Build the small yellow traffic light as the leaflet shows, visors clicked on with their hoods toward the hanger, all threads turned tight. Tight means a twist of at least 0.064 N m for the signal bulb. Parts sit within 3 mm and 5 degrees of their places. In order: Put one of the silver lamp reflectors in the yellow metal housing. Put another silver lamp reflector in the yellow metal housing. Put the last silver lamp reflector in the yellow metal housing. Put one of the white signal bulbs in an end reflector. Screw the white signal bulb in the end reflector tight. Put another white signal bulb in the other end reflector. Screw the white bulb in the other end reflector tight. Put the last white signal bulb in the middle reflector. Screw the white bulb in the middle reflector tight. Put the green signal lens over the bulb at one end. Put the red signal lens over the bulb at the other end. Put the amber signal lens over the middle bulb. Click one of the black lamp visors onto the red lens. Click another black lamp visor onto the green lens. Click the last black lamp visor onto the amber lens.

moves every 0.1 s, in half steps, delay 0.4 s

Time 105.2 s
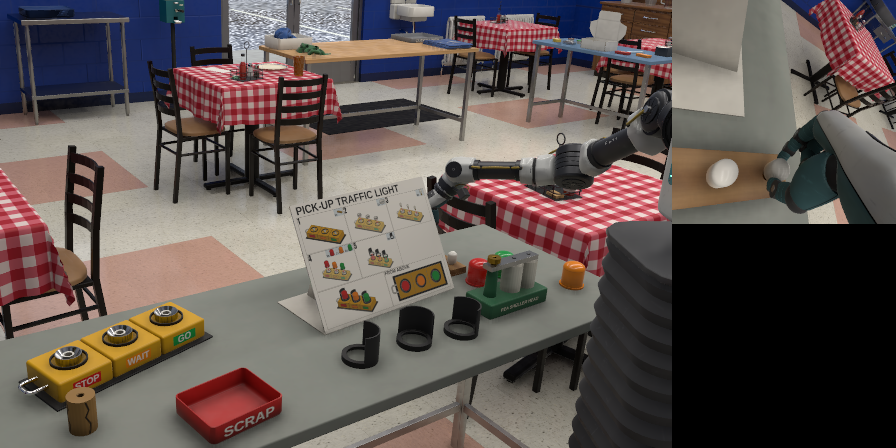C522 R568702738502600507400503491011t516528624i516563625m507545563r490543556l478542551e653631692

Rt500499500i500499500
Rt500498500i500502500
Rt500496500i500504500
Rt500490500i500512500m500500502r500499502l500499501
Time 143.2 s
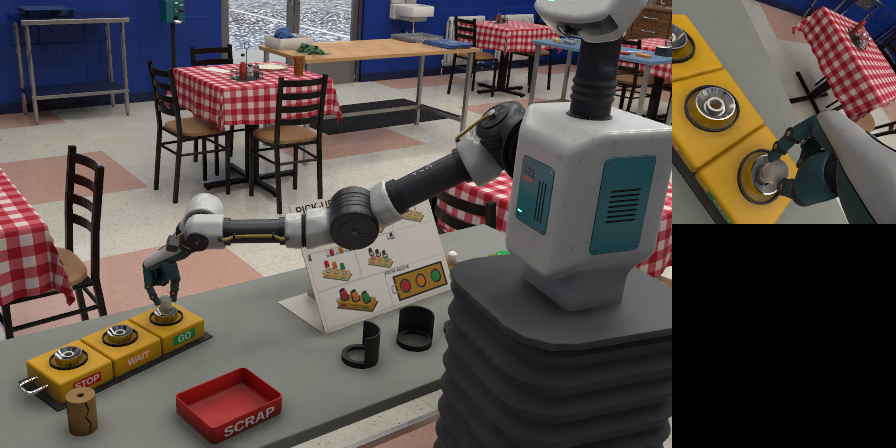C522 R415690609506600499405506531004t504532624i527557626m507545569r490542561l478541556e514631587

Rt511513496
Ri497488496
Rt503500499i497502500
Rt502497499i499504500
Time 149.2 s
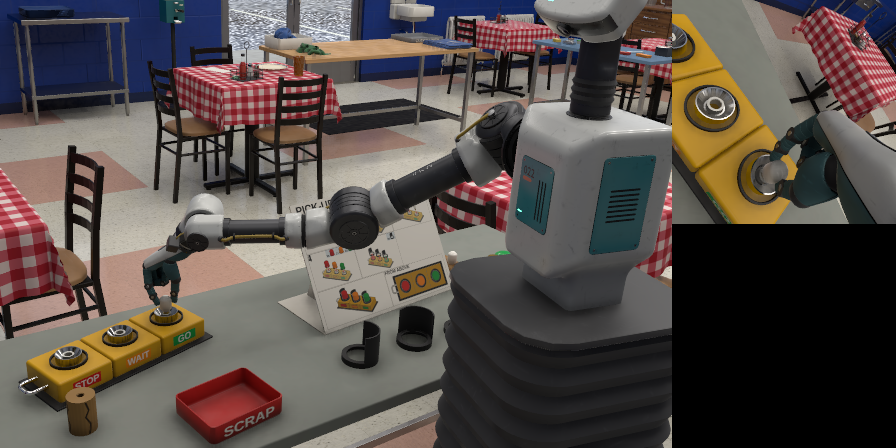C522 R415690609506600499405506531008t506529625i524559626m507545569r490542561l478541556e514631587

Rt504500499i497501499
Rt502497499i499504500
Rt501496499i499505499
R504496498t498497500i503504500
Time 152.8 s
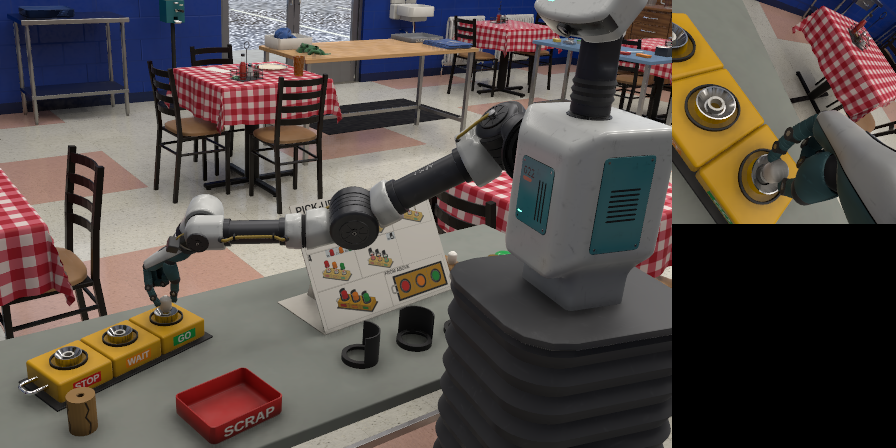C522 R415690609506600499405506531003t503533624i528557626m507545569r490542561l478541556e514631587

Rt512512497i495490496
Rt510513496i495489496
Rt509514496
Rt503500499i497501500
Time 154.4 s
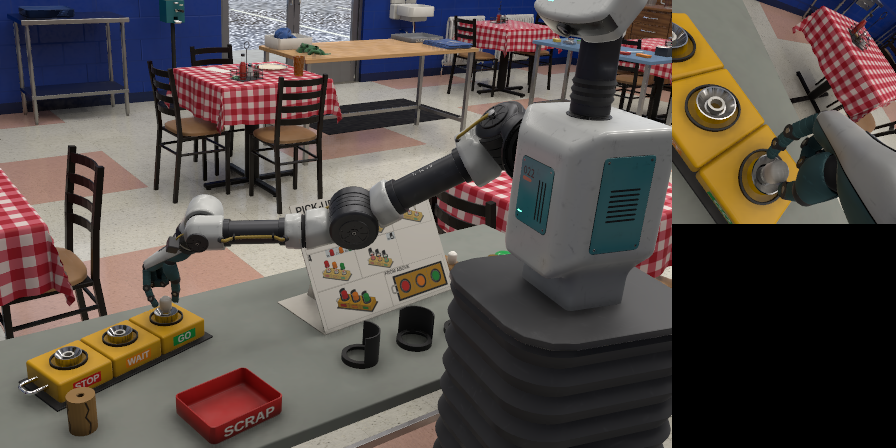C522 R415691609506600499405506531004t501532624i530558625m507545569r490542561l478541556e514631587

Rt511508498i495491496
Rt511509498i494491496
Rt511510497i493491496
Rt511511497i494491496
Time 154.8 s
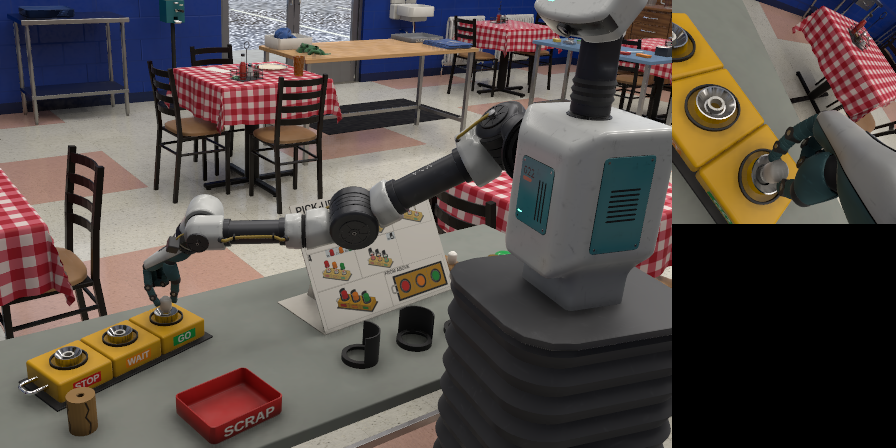C522 R415690609506600499405506531005t504531625i527557626m507545569r490542561l478541556e514631587

Rt511513496i495490496
hold
Rt506500500i496501500
Rt505498500i498504500
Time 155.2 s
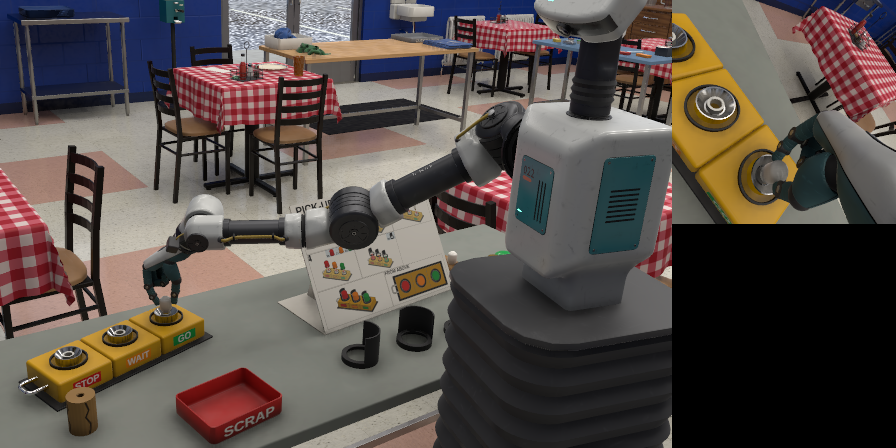C522 R415691609506600499405506531010t509528625i521560626m507545569r490542561l478541556e514631587

Rt504496500i498506500
Rt500497500i501504500
Rt494499500i507501500
Rt488503500i513497500
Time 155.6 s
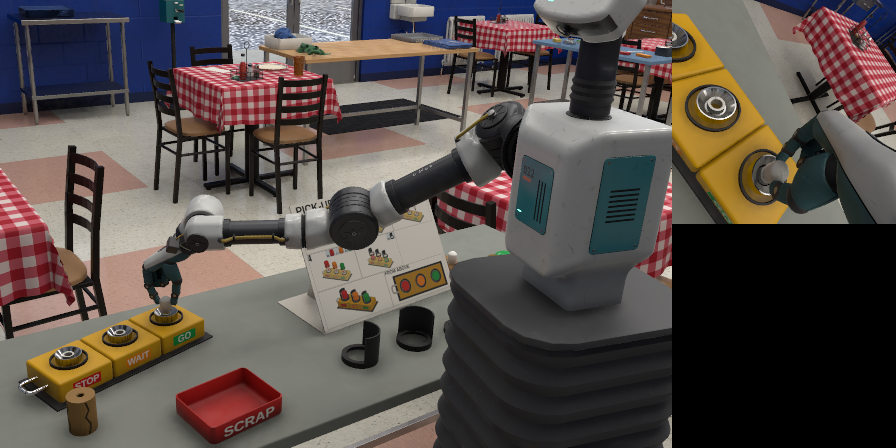C522 R415691609506600499405506530013t513526625i516563626m507545569r490542561l478541556e514631587

Rt486507500i514493500
Rt490508499i509493499
Rt499510499i501491499
Rt507512499i495488497
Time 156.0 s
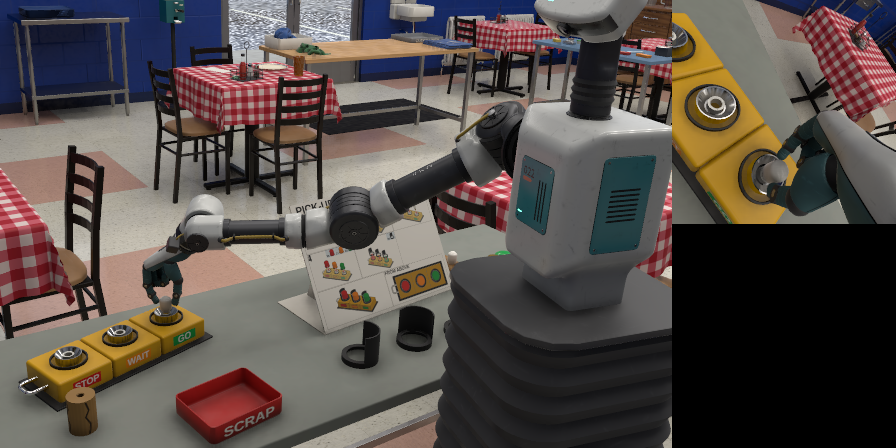C522 R415691609506600499405506531017t509524625i522566626m507545569r490542561l478541556e514631587

Rt510512499i493487497
Rt510508499i494491497
Rt510507499
Rt511507498i494492496
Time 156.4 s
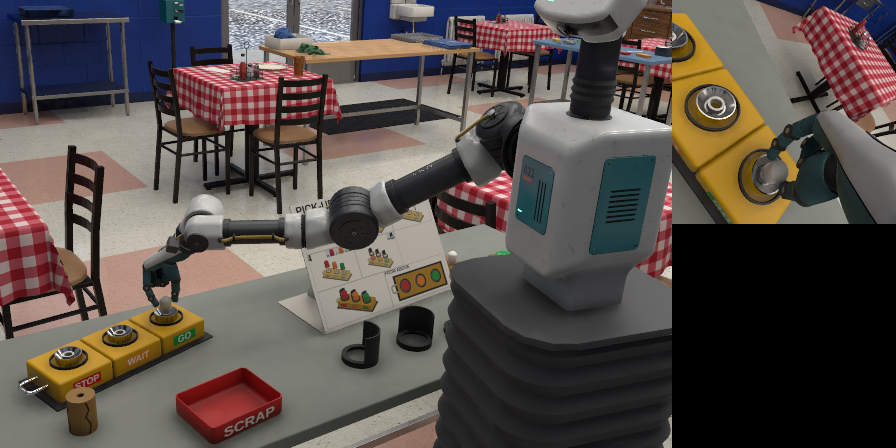C522 R415691609506600499405506531004t501532624i530557625m507545569r490542561l478541556e514631587

Rt512508498i494492496
Rt514508498i494492496
Ri494492496
Rt515510497i494491496
Rt515511497
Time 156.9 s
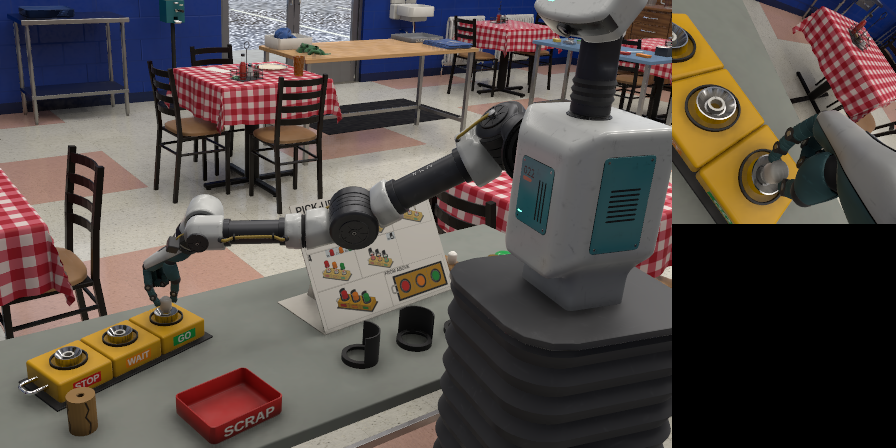C522 R415691609506600499405506530003t502533624i527556625m507545569r490542561l478541556e514631587

hold
Rt509509498i499491497
Rt507501499i499499499
Rt507494500i499506500
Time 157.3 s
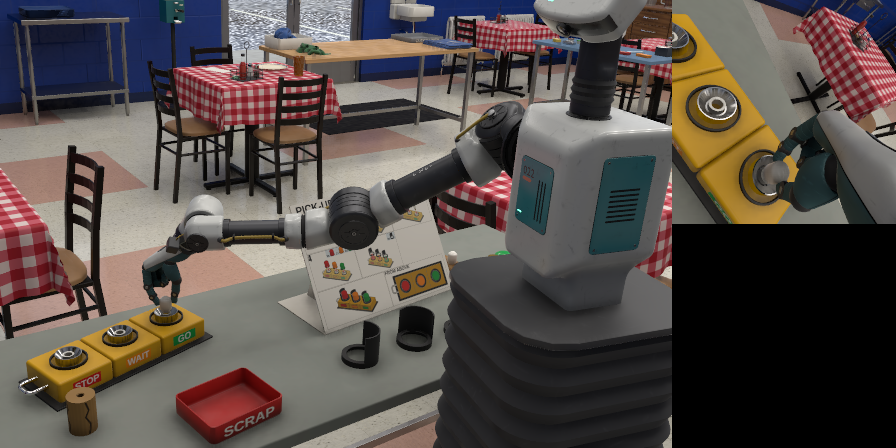C522 R415691609506600499405506530008t506530624i519561625m507545569r490542561l478541556e514631587

Rt506493501
hold
hold
hold
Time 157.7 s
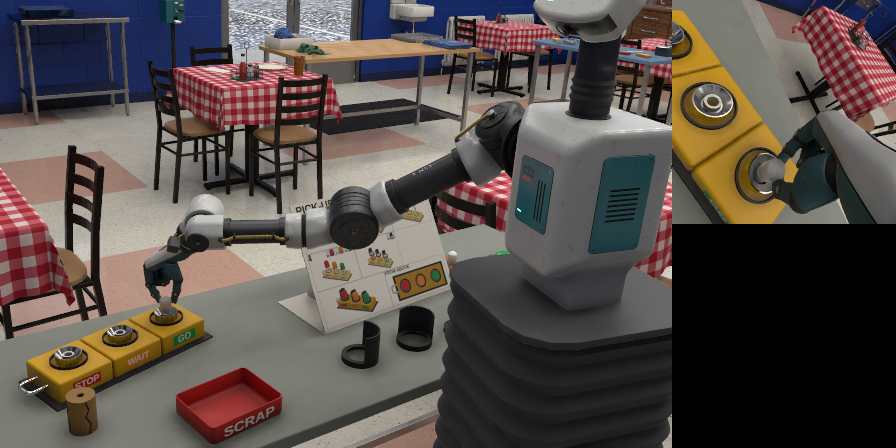C522 R415691610506600499405506531010t510529623i516562625m507545569r490542561l478541556e514631587

hold
Rt500501500i500501500m500500502r500500501
Rt500502500i500503500m499500502r500500502l500500502
Rm499500502
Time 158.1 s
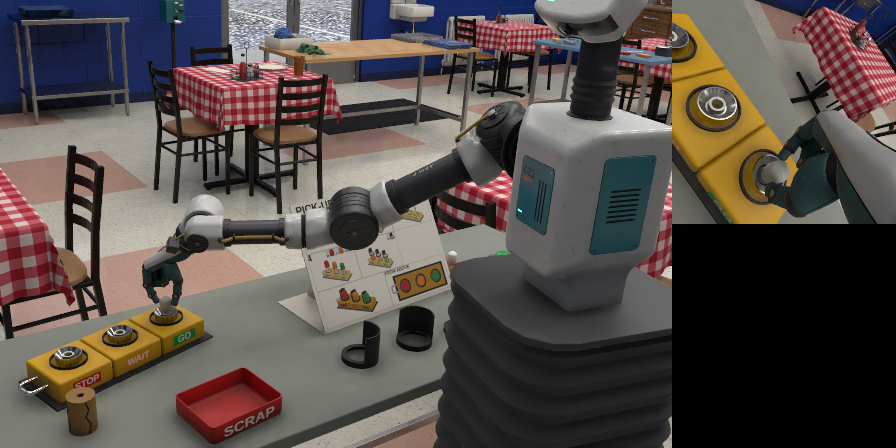C522 R415690608506600499405506531018t515523624i516566625m507545569r490542561l478541556e514631587

R504488498t499494500i499509500m499500502r500500502
R504466498
R504440500500500502500t500494500r500499501l501499501
R506414501499500510500i500502500m500499501r500499501
R508400501496502519500
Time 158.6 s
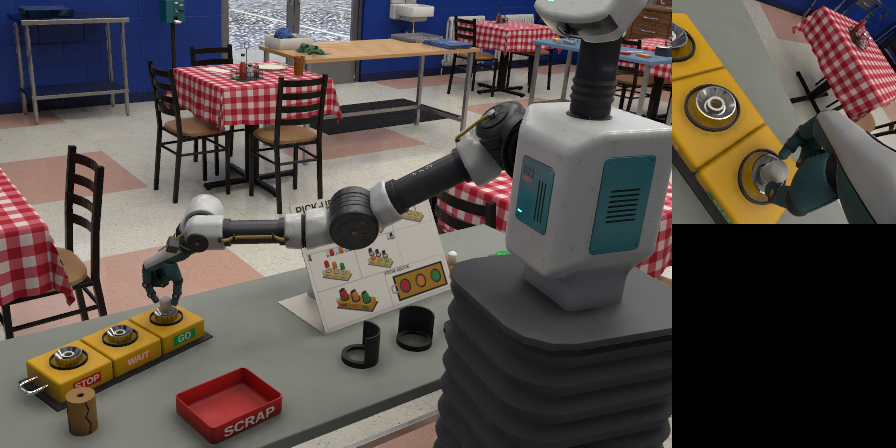C522 R415690609506600499405506531018t515524625i516569625m506545571r490542563l478541557e514631587

R510390501493502531500m500499501r500499501
R512386499493500543500m500499501r500499501l500499501
R512382499491500549500
R512376499492500553500r500500501
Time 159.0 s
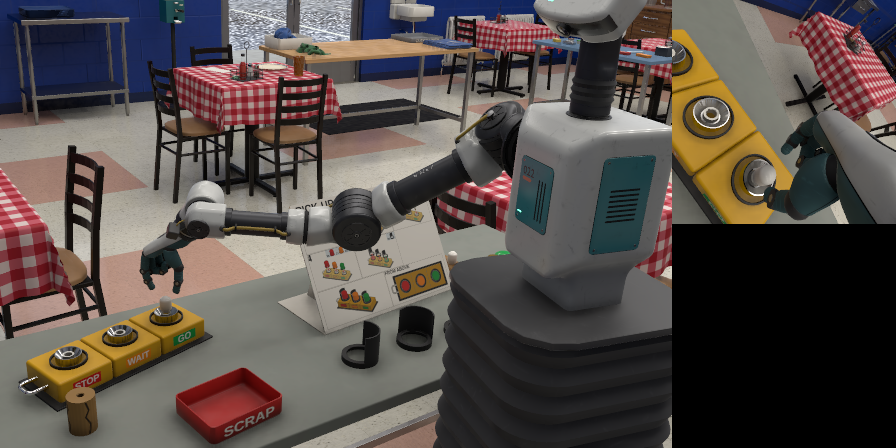C522 R415681609503600499405503531028t515518625i515576625m506545573r490541564l478540559e517633590

R510376499492500553500
R510390497493500549500
R508410497495500541500
R506430497496500533500
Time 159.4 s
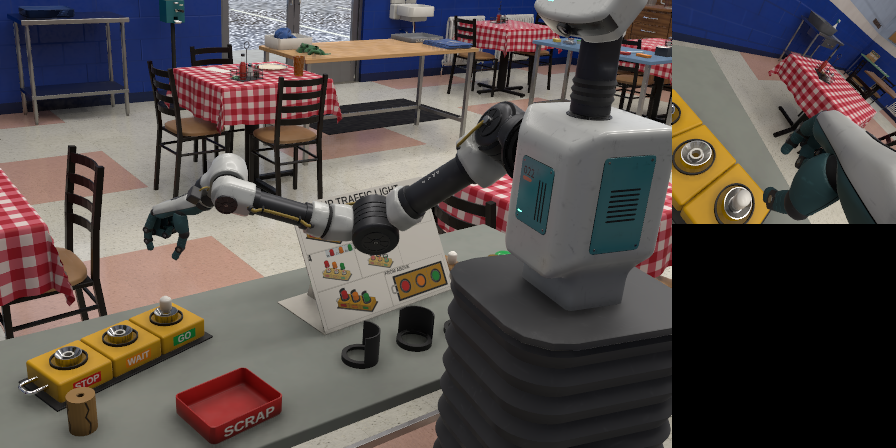C522 R416659609476597495408479532028t515517625i515576625m506543574r490540565l478539559e527640603

R504454498496500521500
R502478498499500510500
hold
hold
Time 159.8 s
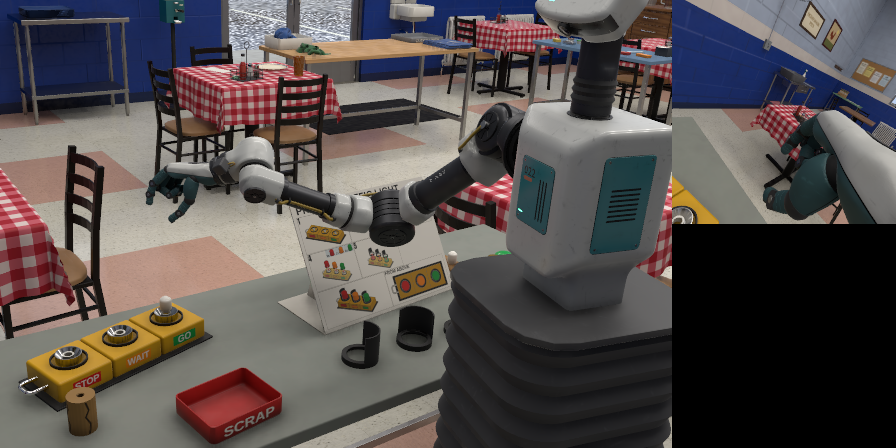C522 R416635609443582491421449534028t515517625i515576625m506543574r490541566l478539560e536640616

hold
hold
hold
R502496500
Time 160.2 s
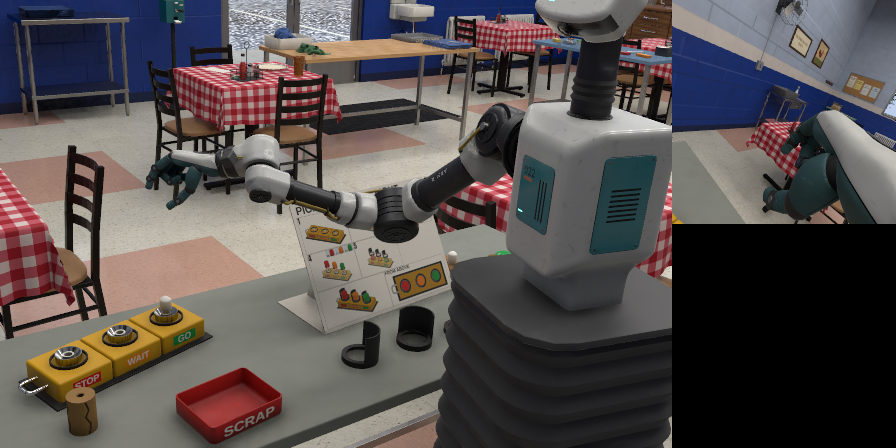C522 R416631609438578491425444534028t515517625i515576625m506543574r490541566l478539560e537640617

hold
R502496500
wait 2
B499500498
B492499488
B481499472
B469499455
B461499443
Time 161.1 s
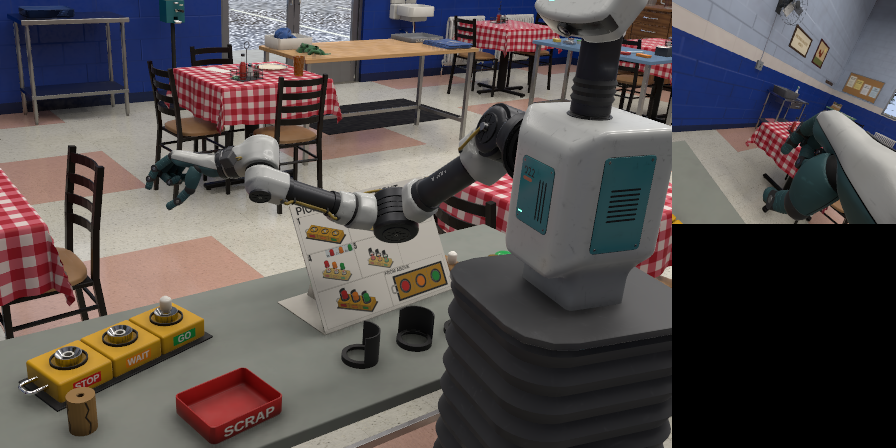C522 R416631609438578491425444534028t515517625i515576625m506543574r490541566l478539560e537640617

B458499440
B461499444
B469499454
B481499471
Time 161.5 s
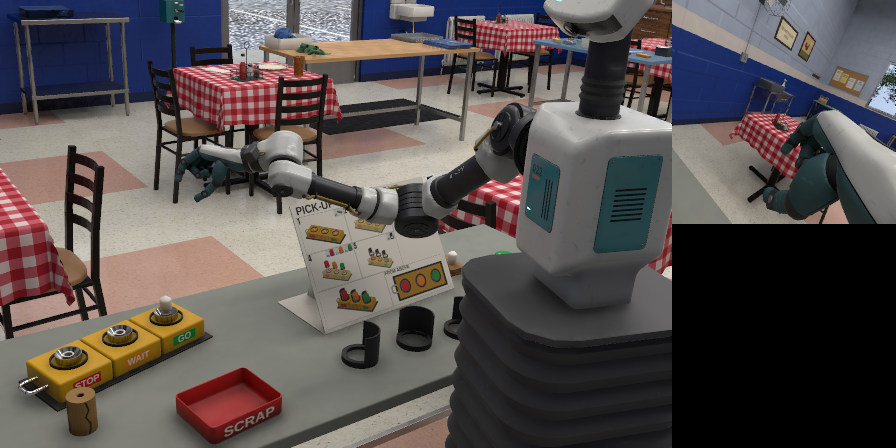C522 R432631630438578497428444542028t515517625i515576625m506543574r490541566l478539560e551640625

B492499486
B492497486
B482494471
B470491454
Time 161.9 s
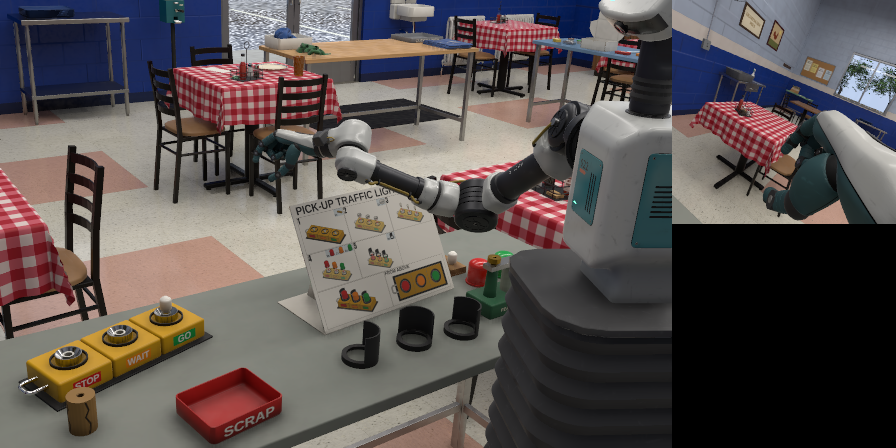C522 R467630660437577506436443552028t515517625i515576625m506543574r490541566l478539560e582640636

B463489442
B460488439
B462489443
B469492452
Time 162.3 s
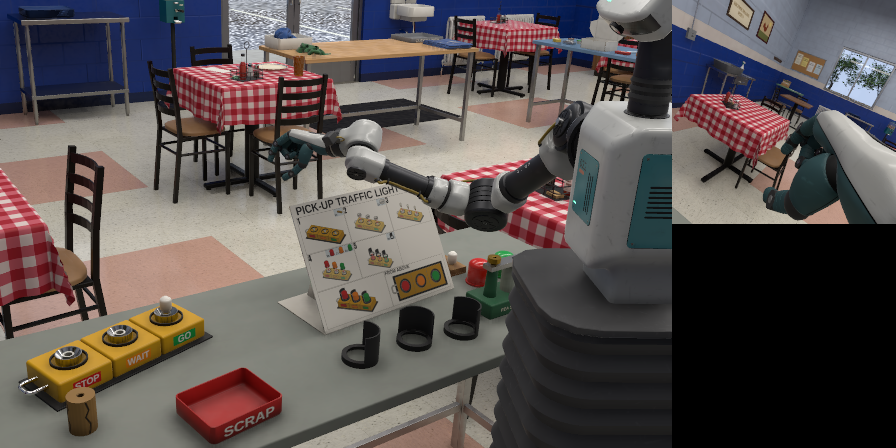C522 R475632672439579511439445556028t515517625i515576625m506543574r490541566l478539560e593640640

B481497468
B492500487
hold
R512498503500502500500
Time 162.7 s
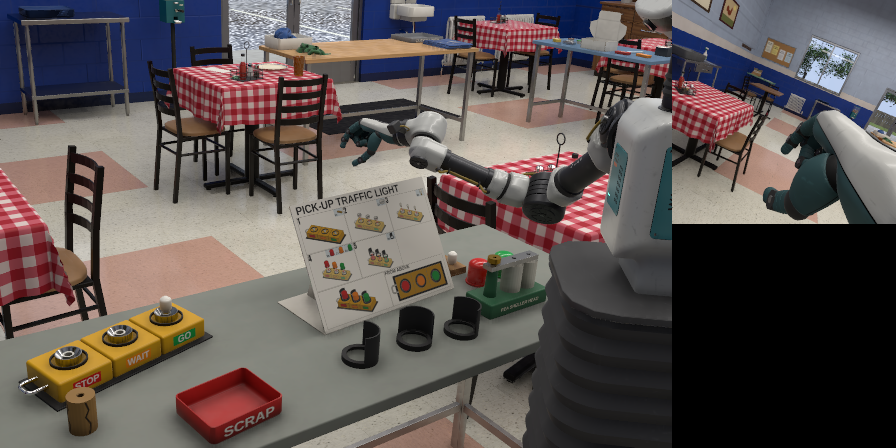C522 R520632705442578521450445567028t515517625i515576625m506543574r490541566l478539560e636639653

hold
R511504513
hold
R520496502
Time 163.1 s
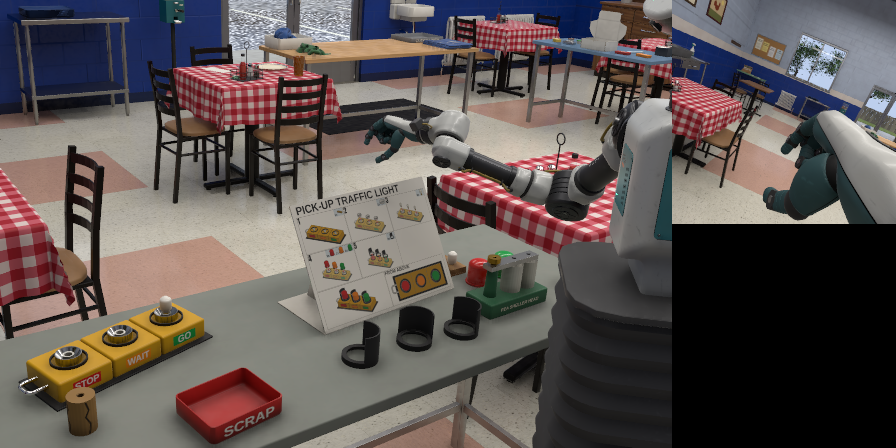C522 R529630704442578523452444567028t515517625i515576625m506543574r490541566l478539560e644638654

R518496500
hold
R513498505
hold
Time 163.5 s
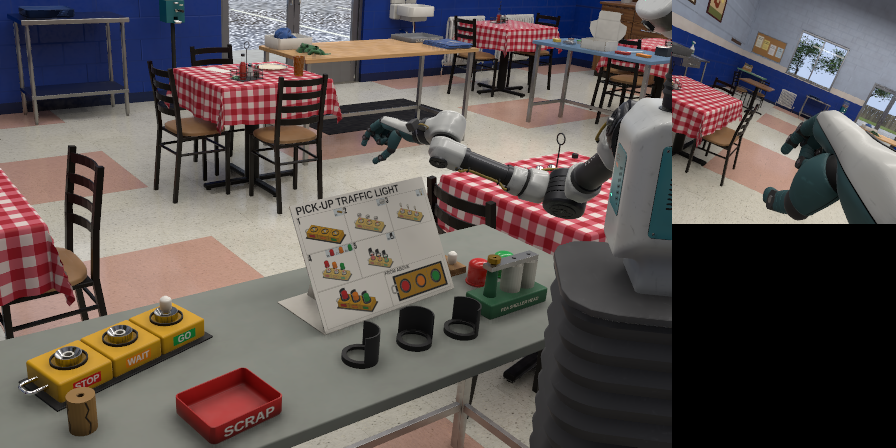C522 R527631706442578523452445568028t515517625i515576625m506543574r490541566l478539560e645637655

R515504508
R527514523502504498500
R541526544503504494500
R558536570505506489500
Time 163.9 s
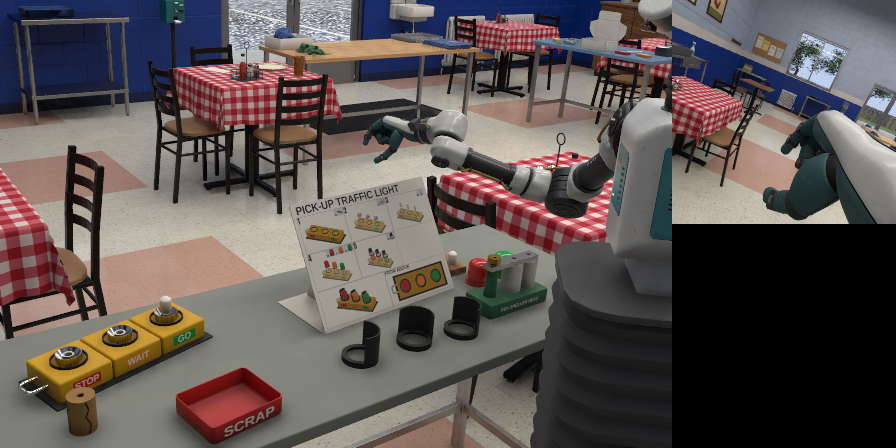C522 R528630706442578523452444568028t515517625i515576625m506543574r490541566l478539560e645637656

R572542589507508487500
R583542597507510487500
R591542596505512487500
R596548582500510484500
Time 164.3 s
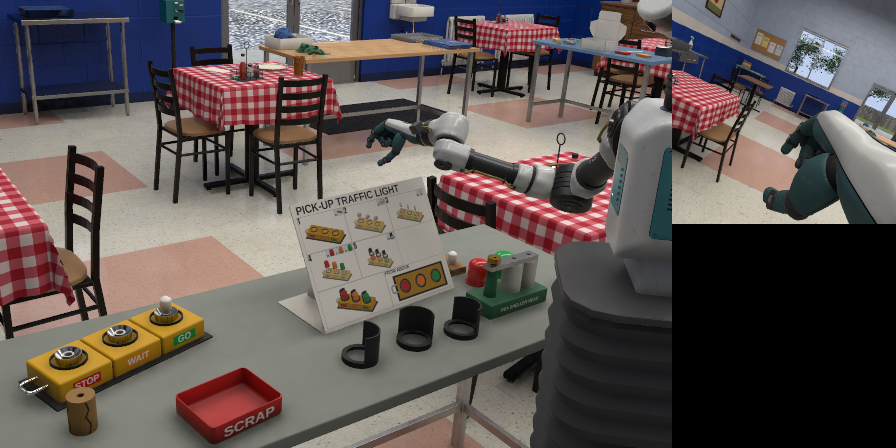C522 R533635713446580525450446567028t515517625i515576625m506543574r490541566l478539560e651633659

R595564562496508480500
R588582530489504475500
R581598503485500470500
R577602485482496468500
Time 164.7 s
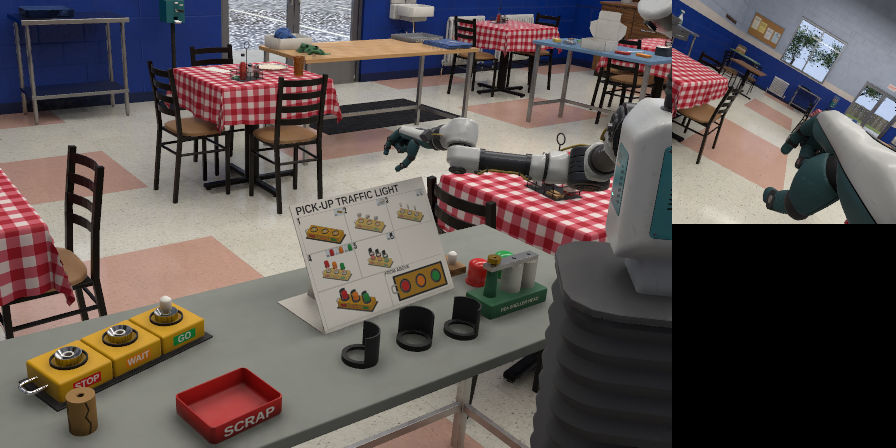C522 R547645731457585529447450568028t515517625i515576625m506543574r490541566l478539560e660622666

R578600477482492468500
R578592473481490470500
R575584471481490472500
R565566473485490475500
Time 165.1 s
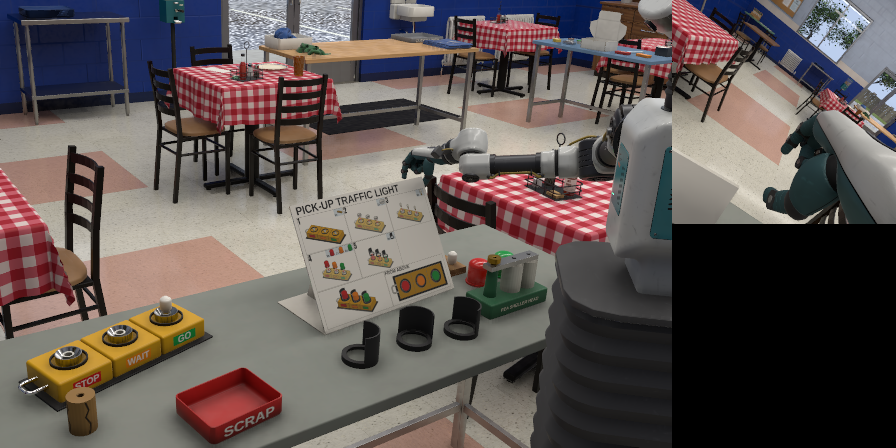C522 R560662735473594522438466570028t515517625i515576625m506543574r490541566l478539560e664620666

R556548476488492481500
R544530483493494489500
R535518490495498492500
R524504495500500496500
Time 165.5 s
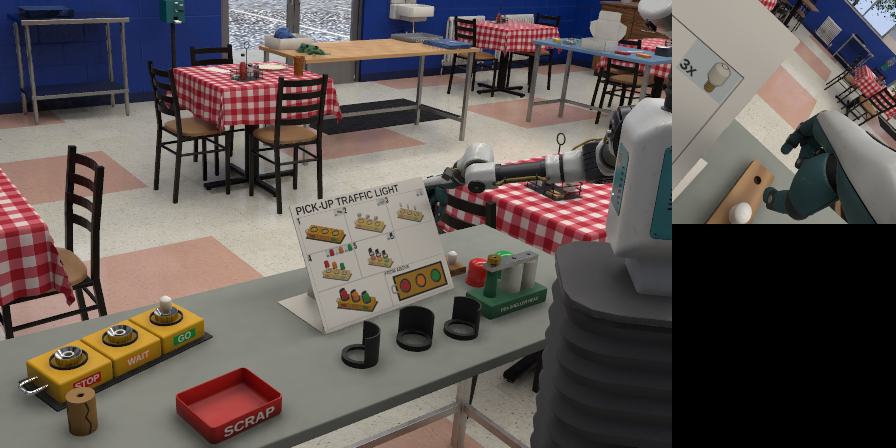C522 R573684728494600505427492568028t515517625i515576625m506543574r490541566l478539560e667621665

R518496498
hold
hold
hold
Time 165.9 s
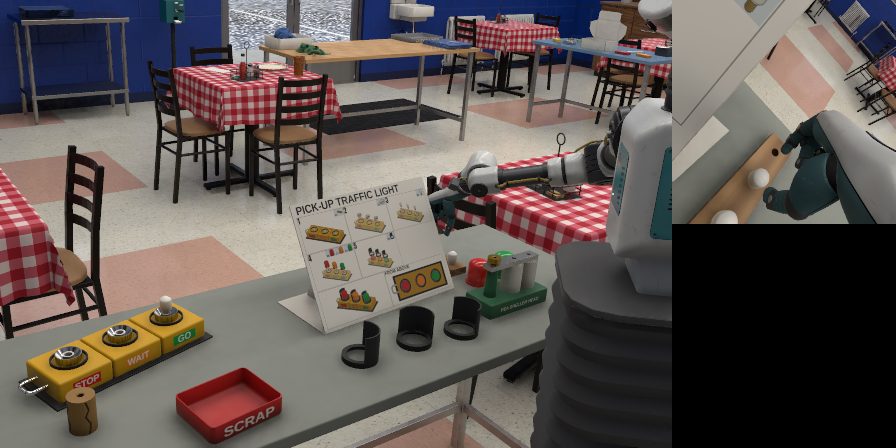C522 R578690725500600500424501565028t515517625i515576625m506543574r490541566l478539560e668621665

hold
hold
R516494500
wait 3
R516508500
R516524500
R514540498
R512544499502500502500
R510540499
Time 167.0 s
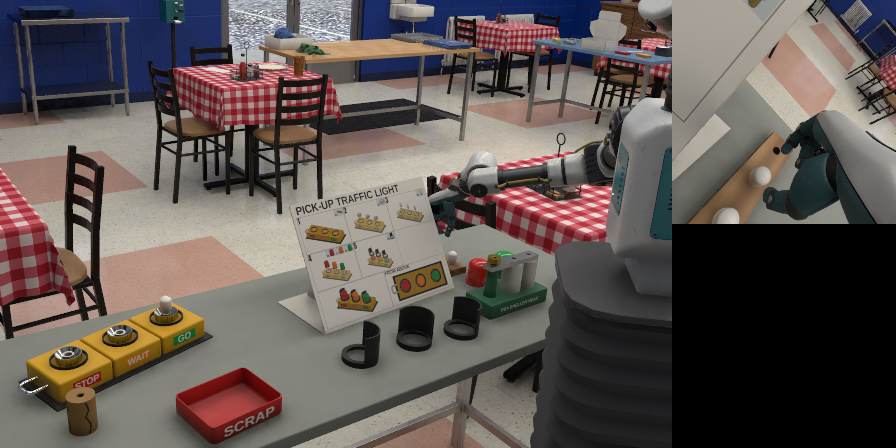C522 R578690725501600500424501565028t515517625i515576625m506543574r490541566l478539560e668622664

R510530499
R510516499
hold
hold
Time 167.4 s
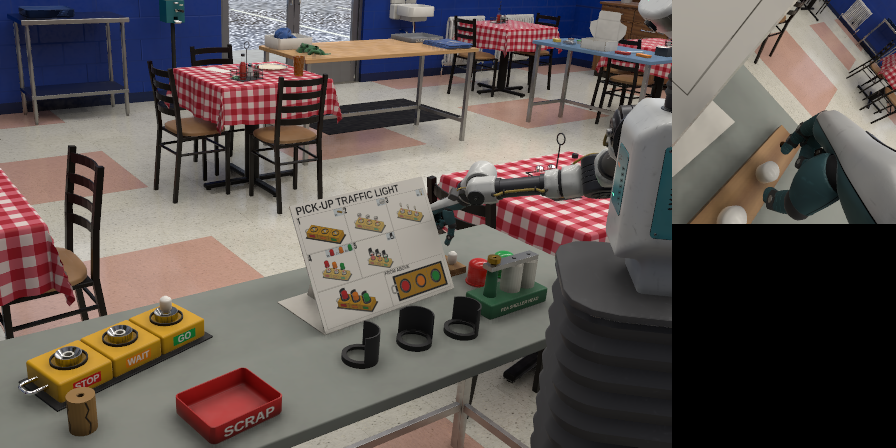C522 R578699725500600499424501565028t515517625i515576625m506543574r490541566l478539560e664631660

hold
R512494499502502502500t500512500i500489500
hold
Rt500512500i500488500
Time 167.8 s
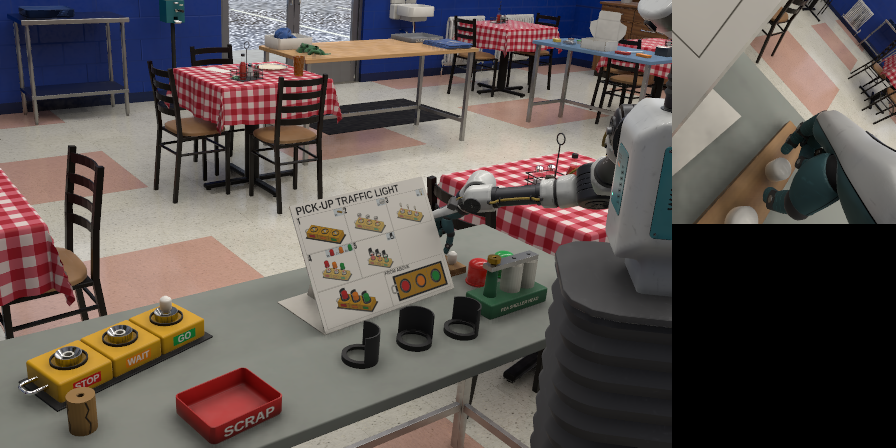C522 R578702725500600500424500565028t515517625i515576625m506543574r490541566l478539560e663633658

R510494501t500502499i500498499
Rt500505498i501494498m500500499r500500499l501500499
Rt500509497i501490497m500500497r500500497l501500497
R512482499t501511498i501490498
R512458499t501510498m500500497r500500497
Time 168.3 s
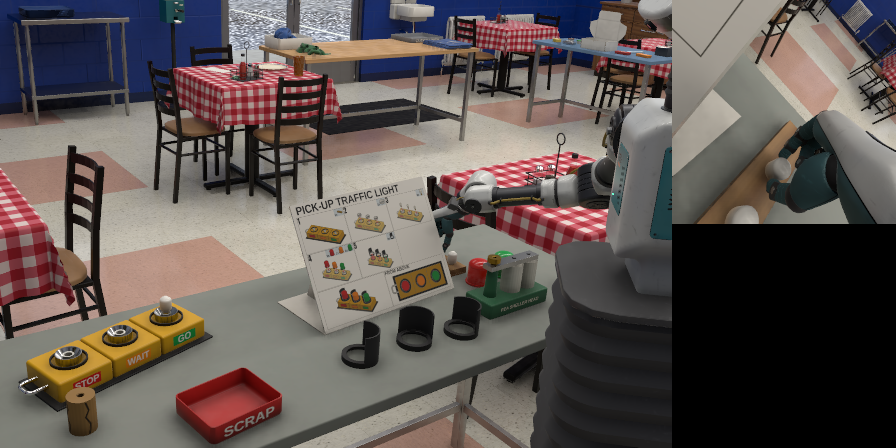C522 R578702725500600500424500565012t515528625i515567625m506543574r490541566l478539560e663633658

R507426505506502503500m500500497r500500497l501500497
R498402516513506507500i501490497m500500497
R485388524519508512500m500500497r500500497
R473384529524510517500m500500497r500500497l500500498
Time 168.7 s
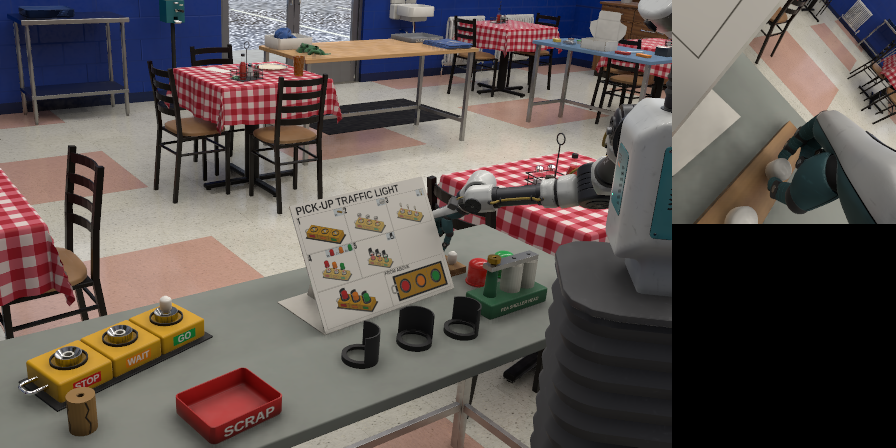C522 R578702725500600500424500565010t515529624i515564625m506543572r490540564l479539557e663633659

R469382530527510521500
R469378526525510525500t501510497m500500497r500501497l500501498
R472378517523512528500
R477376511523512530500
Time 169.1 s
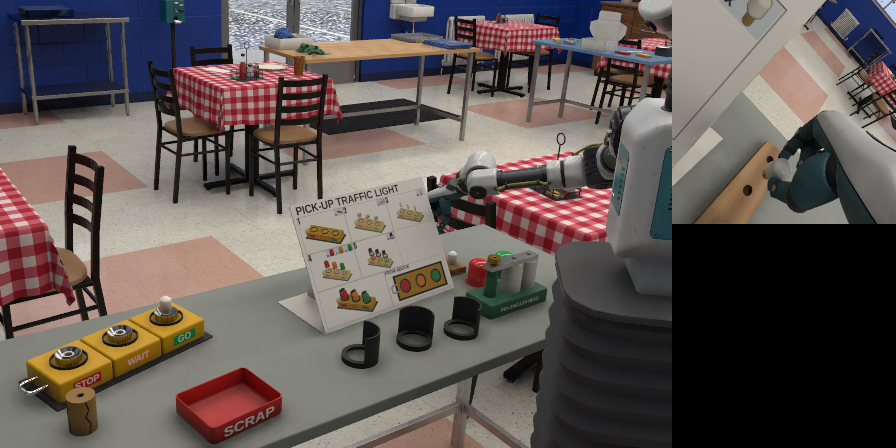C522 R573682728494600508426491566010t515529624i515564625m506543568r491540560l480539555e667620666

R482376504520512532500m500501498r499501499l500501499
R485374496518510534500
R483388476512506535500
R478412446504502536500m500501499r500501499l500501499
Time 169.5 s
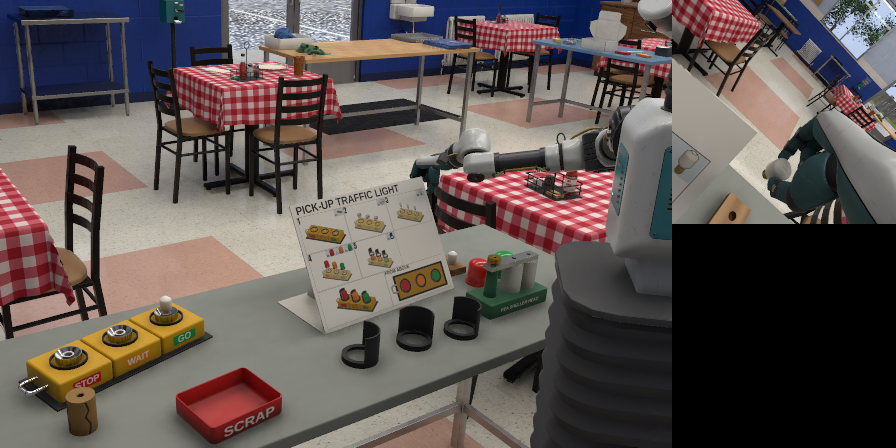C522 R561660733480595525432468566010t515529624i515564625m506543565r491541557l479540552e666613669

R477446420496496533500
R475476400487492528500
R478492398485492524500
R483494403484492520500
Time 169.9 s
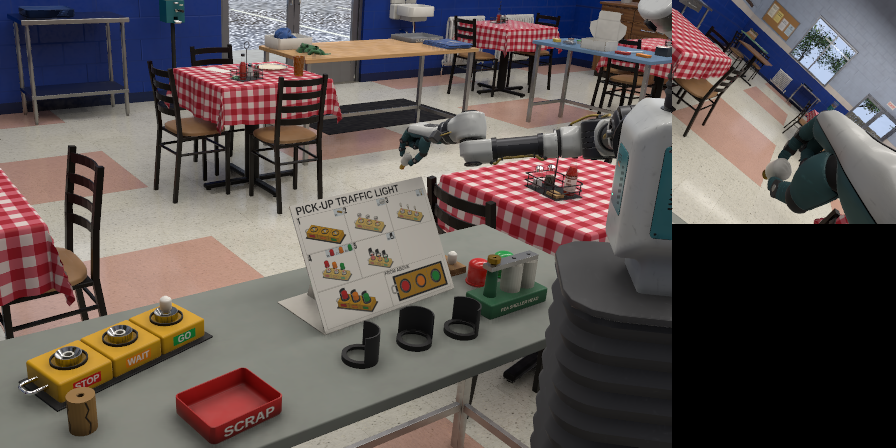C522 R552640733467587537438450561010t515529624i515564625m506544563r490542557l479541552e665608671

R491492420488492515500
R497492440489494513500
R506494463491498509500
hold
